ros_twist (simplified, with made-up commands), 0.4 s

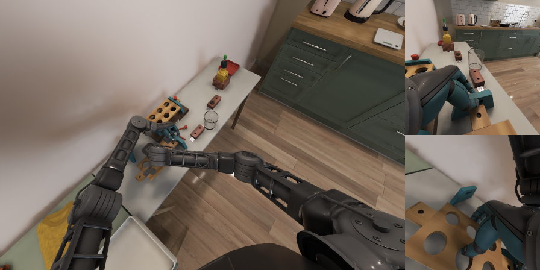R 513 143 932, 0 0 -100, 88 48 0, 65, tips 15 6 124, 23 86 125, 6 86 125, -10 43 56. L 571 -7 946, -49 -28 -82, -50 87 0, 4, tips 16 -34 124, 16 -60 125, 7 -45 62, -10 -43 55. Base. Camera 216 -23 1655, 40 -16 -90, -38 -92 0

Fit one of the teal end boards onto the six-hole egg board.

right_twist: {linear: {x: 0.000, y: 0.000, z: 0.000}, angular: {x: 0.00, y: 0.00, z: 0.00}}
right_gripper: {position: 0.050}
right_thumb: {thumb_x: 0.000, thumb_y: 0.000, thumb_z: 0.000}
right_index: {index_x: 0.000, index_y: 0.000, index_z: 0.000}
right_middle: {middle_x: 0.000, middle_y: 0.000, middle_z: 0.000}
right_ring: {ring_x: 0.000, ring_y: 0.000, ring_z: 0.000}
left_twist: {linear: {x: -0.002, y: 0.003, z: -0.004}, angular: {x: -0.03, y: -0.01, z: -0.04}}
left_gripper: {position: 0.000}
left_thumb: {thumb_x: 0.000, thumb_y: 0.000, thumb_z: 0.000}
left_index: {index_x: 0.000, index_y: 0.000, index_z: 0.000}
left_middle: {middle_x: 0.000, middle_y: 0.000, middle_z: 0.000}
left_ring: {ring_x: 0.000, ring_y: 0.000, ring_z: 0.000}
cmd_vel: {linear: {x: 0.000, y: 0.000}, angular: {z: 0.000}}
